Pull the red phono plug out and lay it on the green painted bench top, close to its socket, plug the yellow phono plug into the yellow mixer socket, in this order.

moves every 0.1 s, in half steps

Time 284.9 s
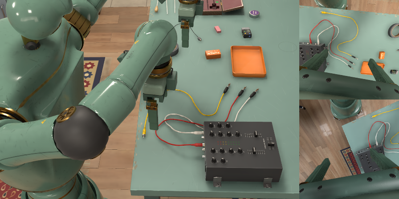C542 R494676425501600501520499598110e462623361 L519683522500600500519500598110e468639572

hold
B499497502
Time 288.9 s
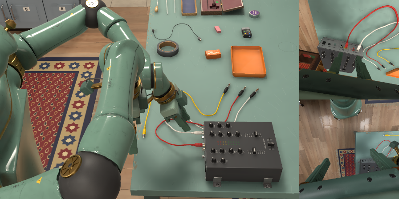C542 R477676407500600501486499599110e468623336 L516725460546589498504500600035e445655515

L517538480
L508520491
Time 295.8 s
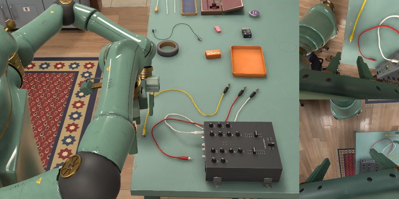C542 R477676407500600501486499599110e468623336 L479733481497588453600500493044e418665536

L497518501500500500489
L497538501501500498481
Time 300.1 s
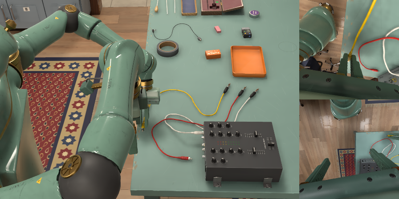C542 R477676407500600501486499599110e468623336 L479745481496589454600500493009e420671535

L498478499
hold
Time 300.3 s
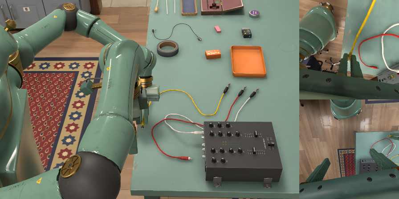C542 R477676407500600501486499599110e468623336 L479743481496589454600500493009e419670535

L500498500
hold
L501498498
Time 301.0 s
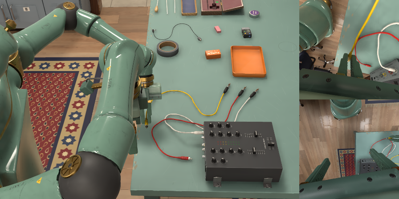C542 R477676407500600501486499599110e468623336 L483740479504589454599501510009e420668535

L550466467500438500500e516474493
L552464468500436500500e523468488
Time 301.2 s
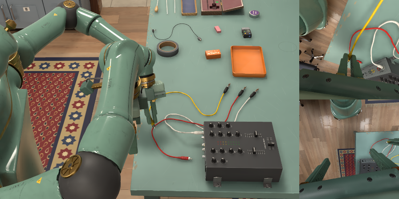C542 R477676407500600501486499599110e468623336 L488736475515589456595500532009e421666535

L552466468500436500500
L552468468498434499500
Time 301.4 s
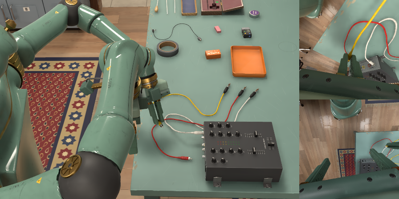C542 R477676407500600501486499599110e468623336 L494733472525589461585500553009e424663533

L550472467498434499500
L551474469500434500500
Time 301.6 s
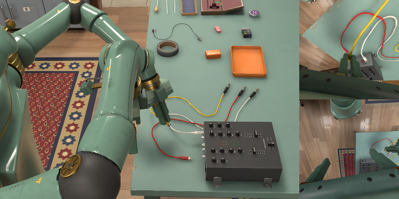C542 R477676407500600501486499599110e468623336 L500730469534588468569500572009e428660530

L550482471500436500500
L550486471500434500500
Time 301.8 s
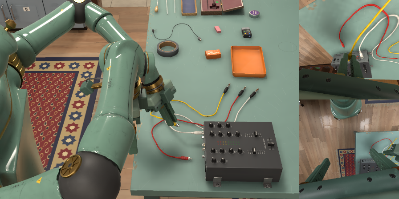C542 R477676407500600501486499599110e468623336 L505728466540588477551500586009e433657526

L546494474500436500500
L542496476500440500500e557480439
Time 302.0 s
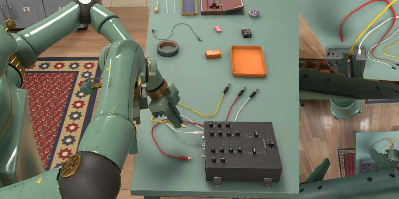C542 R477676407500600501486499599110e468623336 L511727463545588487529499596009e440655521

L533498480500452500500e545482448
L523498485500466500500
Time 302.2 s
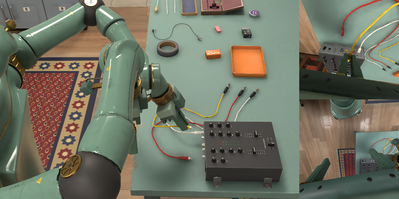C542 R477676407500600501486499599110e468623336 L514727461546588495511499599009e445653515

L511500493500482500500
hold
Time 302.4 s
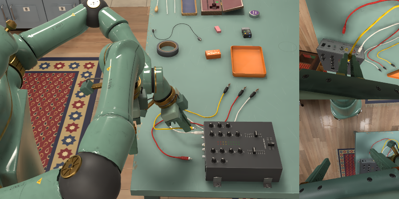C542 R477676407500600501486499599110e468623336 L516727460547588499504499600009e447653512

hold
L497498501
L498500499
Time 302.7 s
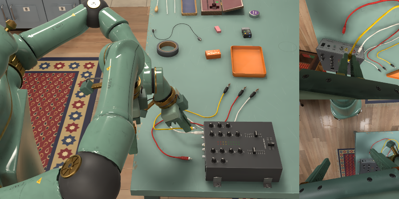C542 R477676407500600501486499599110e468623336 L516727460547588499503499600009e447653512

L498514499
L498534496
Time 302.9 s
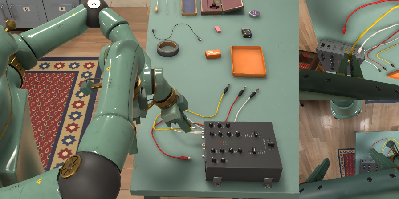C542 R477676407500600501486499599110e468623336 L516728460547588499503499600009e447654512

L499552495
L499564490498502499500
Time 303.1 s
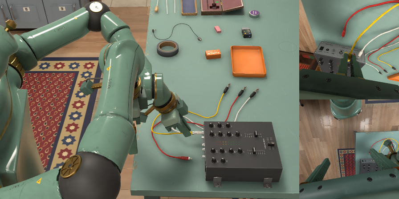C542 R477676407500600501486499599110e468623336 L516734459547588499503499600009e448657511

L503560490
L509546493
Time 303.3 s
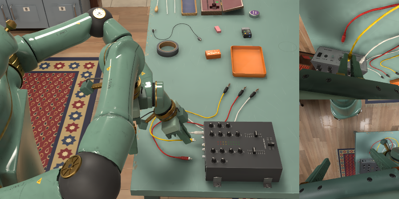C542 R477676407500600501486499599110e468623336 L516739458547588498504500600009e449661510

L512526495
L515510497
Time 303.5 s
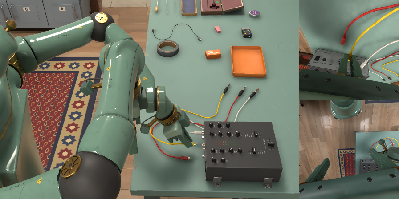C542 R477676407500600501486499599110e468623336 L517743458547588498504500600009e450664509

L512500500
hold
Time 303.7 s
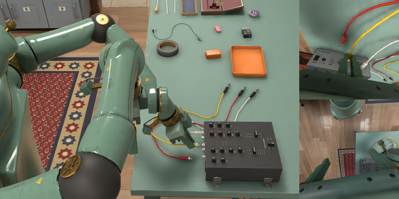C542 R477676407500600501486499599110e468623336 L519744458547588498504500600009e451664508

hold
hold
L501498498
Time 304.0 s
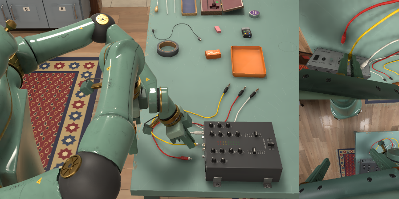C542 R477676407500600501486499599110e468623336 L519744458547588498504500600009e451664508

hold
L505500499
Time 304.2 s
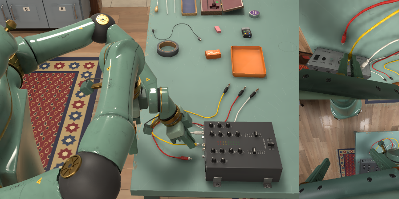C542 R477676407500600501486499599110e468623336 L519744458547588498504500600009e451664508

L507500500
L510498499
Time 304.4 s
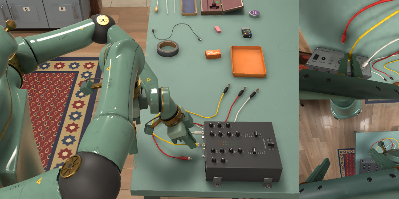C542 R477676407500600501486499599110e468623336 L520744458547588498504500600009e451664507

L510498499
hold
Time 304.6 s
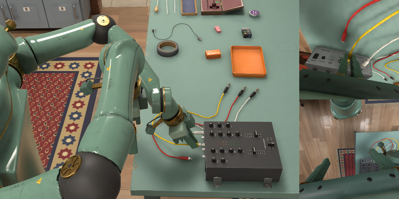C542 R477676407500600501486499599110e468623336 L521744458547588498504500600009e452665507

hold
hold
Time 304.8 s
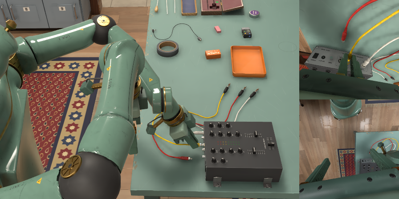C542 R477676407500600501486499599110e468623336 L522744458547588498504500600009e452665507

L503498499
L505498499
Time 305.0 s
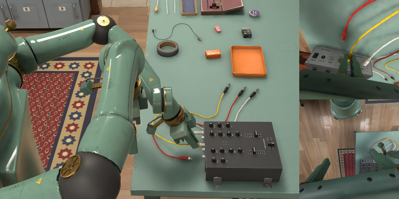C542 R477676407500600501486499599110e468623336 L522744458547588498504500600009e452665507

L508498498e505494491
L510498499
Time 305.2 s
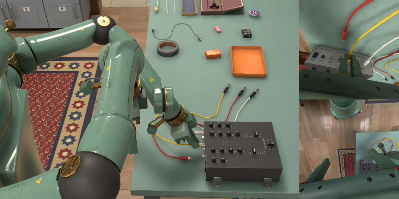C542 R477676407500600501486499599110e468623336 L523744457547588498504500600009e452664506

L513498498
L516500500
